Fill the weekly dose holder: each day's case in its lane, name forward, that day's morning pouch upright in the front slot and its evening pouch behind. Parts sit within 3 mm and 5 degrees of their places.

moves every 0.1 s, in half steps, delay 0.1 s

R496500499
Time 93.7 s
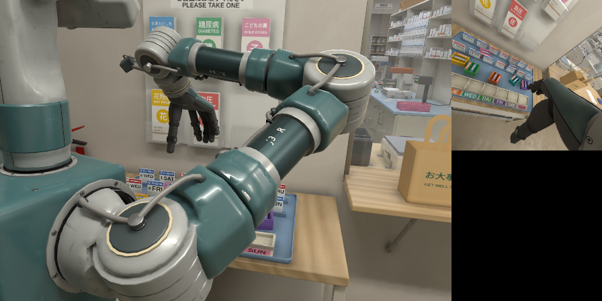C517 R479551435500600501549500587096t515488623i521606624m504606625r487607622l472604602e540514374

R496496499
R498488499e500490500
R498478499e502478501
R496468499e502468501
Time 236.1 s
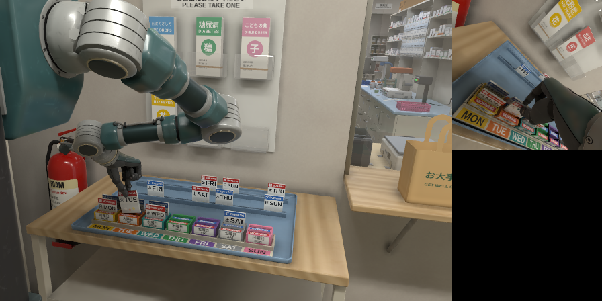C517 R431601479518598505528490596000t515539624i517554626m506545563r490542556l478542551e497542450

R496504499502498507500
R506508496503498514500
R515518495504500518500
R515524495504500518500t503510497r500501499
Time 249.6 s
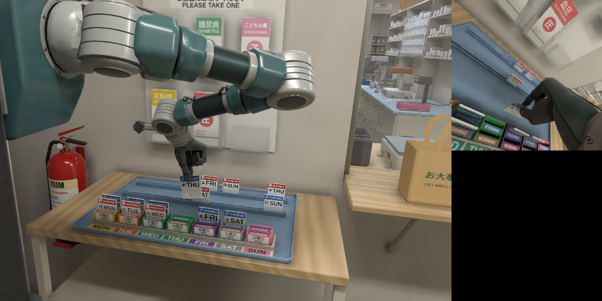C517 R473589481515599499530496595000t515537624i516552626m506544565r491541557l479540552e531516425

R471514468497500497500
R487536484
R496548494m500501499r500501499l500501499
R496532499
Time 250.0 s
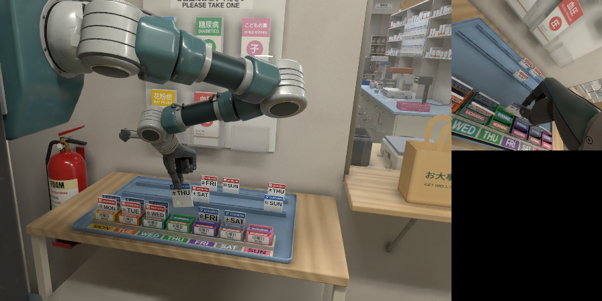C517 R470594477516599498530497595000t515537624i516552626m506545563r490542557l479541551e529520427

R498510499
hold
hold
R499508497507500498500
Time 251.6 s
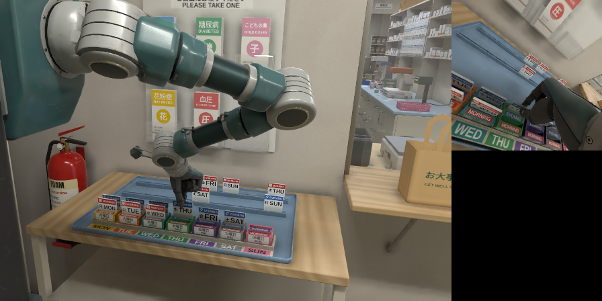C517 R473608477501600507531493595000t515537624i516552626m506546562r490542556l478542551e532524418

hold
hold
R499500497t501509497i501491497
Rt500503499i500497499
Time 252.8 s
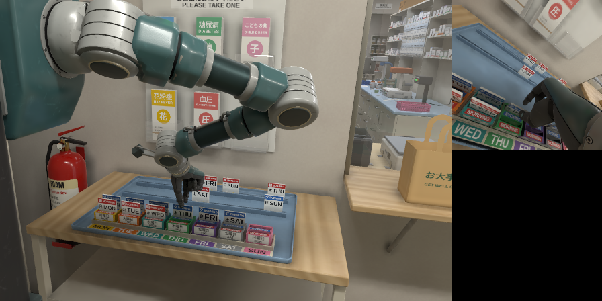C517 R473605477500600507531493595006t515531625i516560626m506544567r490540558l478541552e533523417

R508482559497500501500t500499500i499502500m500501504e497478525
R517488587t500499500r500500502l501499503e491482535
R521494610496500500500m500500502r500500502e483488547
R524498620m500500502r500500502l500499502e475490557
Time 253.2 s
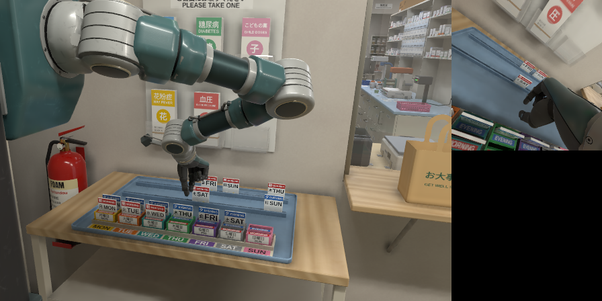C517 R476602495500600505531496595007t515531625i515562626m506545571r490540563l479539557e530519425

R521502615498500499500r500500502l500500502e473492554
R519508599498500499500i500500499m500500502r500500502e470498551
R513516569
R508520541500500500500m500499501
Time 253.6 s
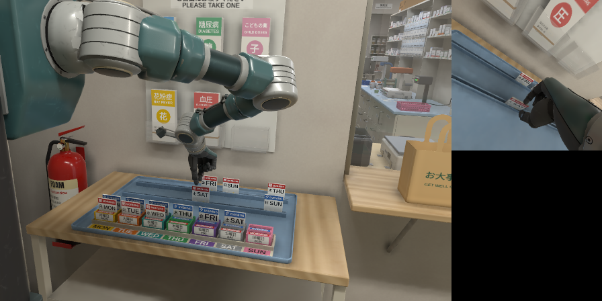C517 R481604516499600502531498595007t515531625i515562625m506544574r490540566l479539559e524518436

R504514517
R499504504
hold
hold
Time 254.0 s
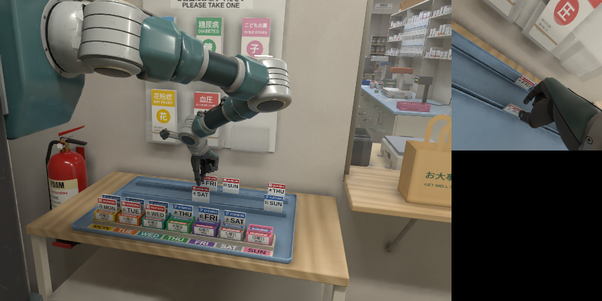C517 R481606519499600502531498595007t515531625i515562625m506544574r490540566l479539559e523519438

hold
hold
R499512497
R499524497t500502500i500499501
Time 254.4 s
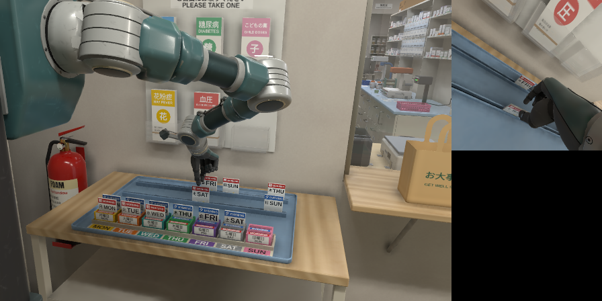C517 R481607518499600502531498595007t515531625i515562625m506544574r490540566l479539559e523520438

R499528497t500505499i500498500
R499522497t500503500i500499500
R499512497t500505500i501494500
hold
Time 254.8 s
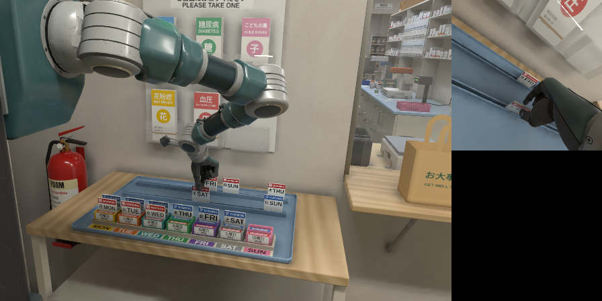C517 R482612518499600502531498595002t515535624i515561625m506544574r490540566l479539559e522522438

R496500499t500505500i501494500
R496500499498500499500t500505500i501494500
Rt500501500i500496500
Rt501504498i501494497m500500499
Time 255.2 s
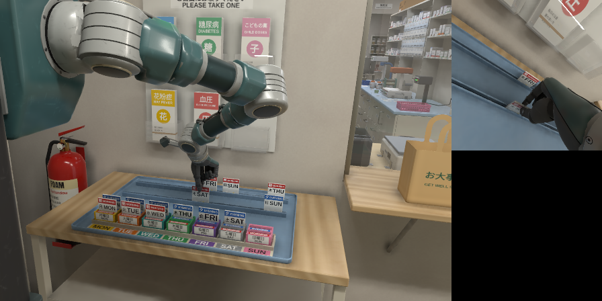C517 R481612518499600502531499595000t515538625i516555627m506544574r490540566l479539559e521523438

Rt501509496i501490495m500500497r500500497l500501498
R499496497t502513495i502489495l501500497
R498478499i502490496m500500497r500500497l501500497
R499460497t502511496m500500497r500500497l501500498e512474496
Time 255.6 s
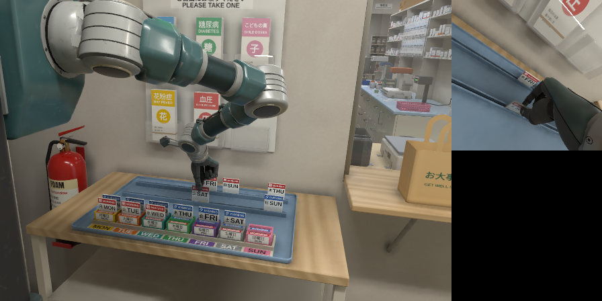C517 R482611518499600501531499595000t515539624i516554625m506544571r490540563l479539557e521523438

R500450487i502489496m500500497r500500497l500500498e519466488
R506450472499498497500t501510497m500500497r500500497l500500498
R519450449500500496500
R528452429500500494500m500500497r500501497l500501498
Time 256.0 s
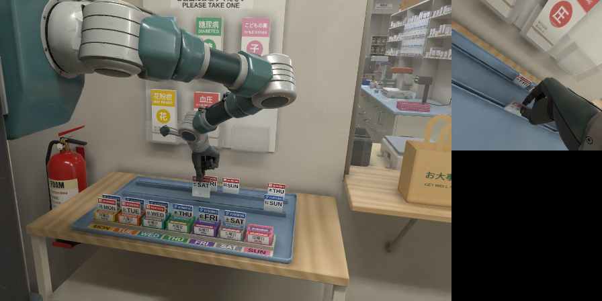C517 R484600513501600502531498595000t515539624i517554625m506544567r490540560l479539554e527515433

R535454411499500491500
R537456401497500490500m500500497l500501498
R538460397497500490500e541466408
R540466398497500490500m500501498r499501499l500501499e534470402
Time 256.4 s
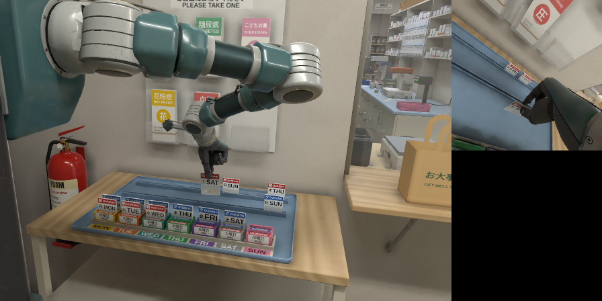C517 R491591495507600501531497595000t515539624i517554625m507544564r490541557l479540552e534511420

R540472398496500492500e526476396
R540478398496500492500e518476394
R535490406496500492500t502511496r500502499l500501499
R530502419496500492500
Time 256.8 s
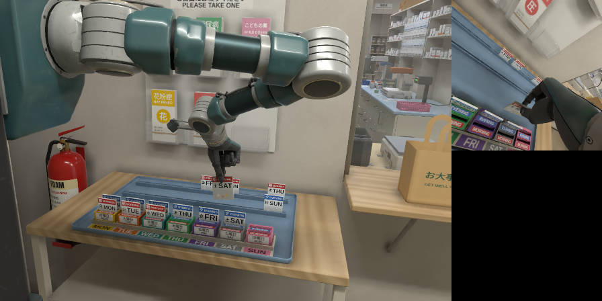C517 R501586473513599500531496595000t515539624i517554625m507545563r490542557l478541551e540505398

R522522442498500495500
R513536464499500497500
R506548483
R500550494
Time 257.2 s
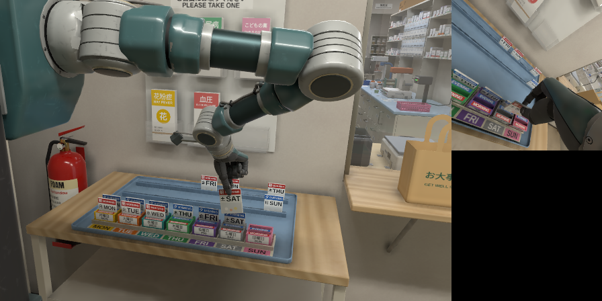C517 R505592462516599498530497595000t515539624i517554625m507545563r490543556l478542550e540504386

R498532499
hold
hold
R497498497
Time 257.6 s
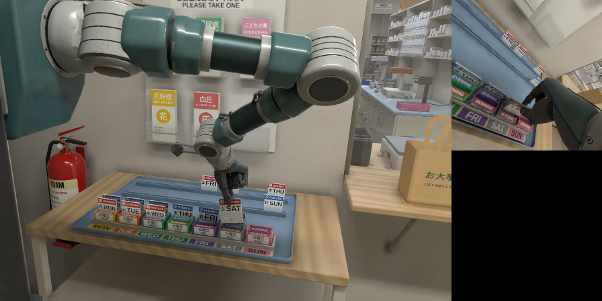C517 R505597462516599498530497595000t515539624i517554625m507545563r490543556l478542550e540506389

R499502497501500498500
R501510496503502497500
R501520496508502496500
R500520496
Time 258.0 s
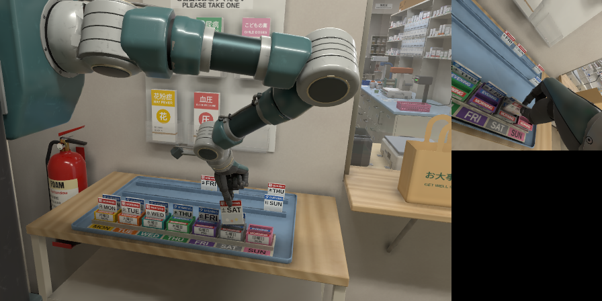C517 R506599462517598501531494595000t515539624i517554625m507545563r490543556l478542550e540507390

R497514497
R492508499
R489504502
R496502500502500507500
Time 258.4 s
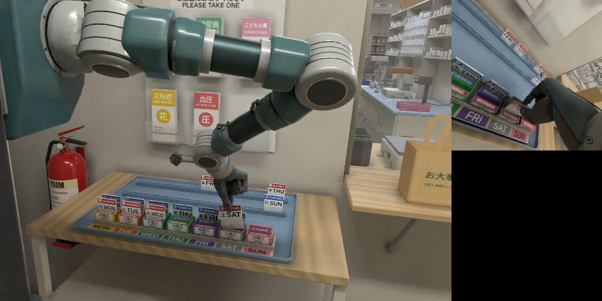C517 R505602462517598501531493595000t515539624i517554625m507545563r490543556l478542550e540508392

R505506498505500515500
R513516494506500519500
R515524493504500518500
R512528496503500514500
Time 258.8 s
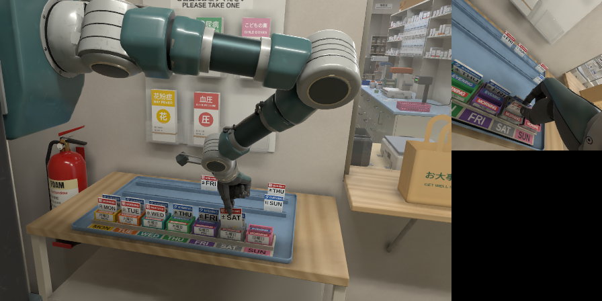C517 R507605462507600504532494595000t515539624i517554625m507545563r490543556l478542550e540507389

R509526499503500510500
R503516499
R499504497499500502500
hold
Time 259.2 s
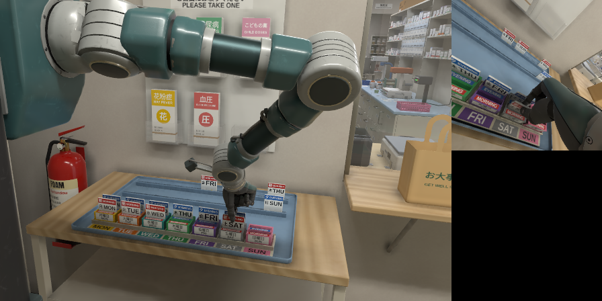C517 R508609462501600506532494594000t515540624i517554625m507545563r490543556l478542550e540507388

hold
R498500499t502508498i501492497
Rt500503499i500497499
Rt500499500i500501500
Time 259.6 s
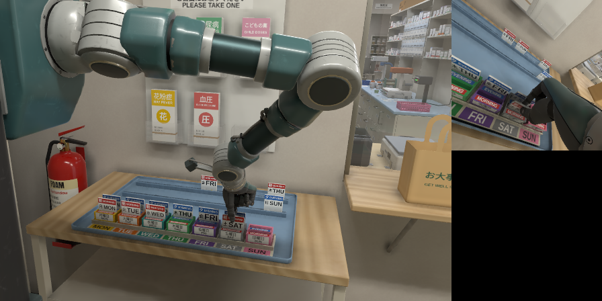C517 R508609462501600505532495595000t515539624i517554625m507545563r490543556l478542550e540507388

Rt500499500i500501500
R499496497t500498500i500502500
R499490497t500498500i500502500
R496482499t500497500i500503500
R497476501i499503500m500499503r500498502l500499502
